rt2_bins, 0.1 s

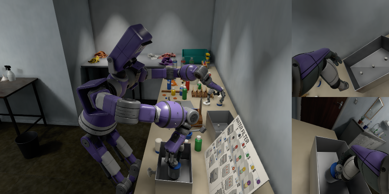R 498 -269 146, 0 0 -100, -44 -90 0, 22, tips 15 29 124, 23 65 125, 6 66 125, -10 43 56. L 599 326 192, 0 0 -100, -93 -36 0, 64, tips 15 -7 124, 24 -86 125, 6 -86 125, -10 -40 66. Base. Camera 689 -962 818, -38 82 -43, 92 40 -4

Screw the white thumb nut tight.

0 128 128 128 128 128 128 237 128 124 129 128 130 128 128 130 129 128 128 128 128 128 128 128 128 128 85 128 128 128 128 128 128 128 128 128 128 128 128 128 128 128
